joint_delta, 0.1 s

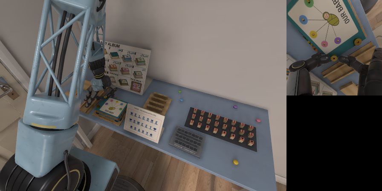R joints 6 39 31 122 -38 30 -80, 562 196 848, -3 2 -100, -70 71 3, 22, tips 0 -23 157, 30 122 160, 0 22 160, -30 119 162. Torso joints 506. Base. Camera 51 -281 1540, 63 26 -73, 34 -94 -4

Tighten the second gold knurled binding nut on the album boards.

R475489469502535484591491t500505500i500504497m500495500r500504496 B500500500
